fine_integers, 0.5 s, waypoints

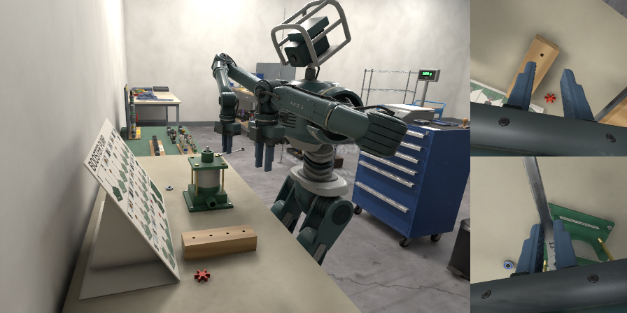R 302 -138 180, -1 0 -100, -50 86 1, 13. L 310 271 252, -1 0 -100, -29 96 0, 31. Base. Camera 638 1021 523, -29 -91 -29, -95 29 4
30231,-13838,17970,8172,-30184,-20,1317,31041,27088,25197,4526,-31022,15,3058,0,0,0

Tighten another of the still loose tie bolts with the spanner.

30106,-14329,20193,9331,-29790,-46,44,30993,27020,25181,4577,-31080,-50,3058,14,30,1
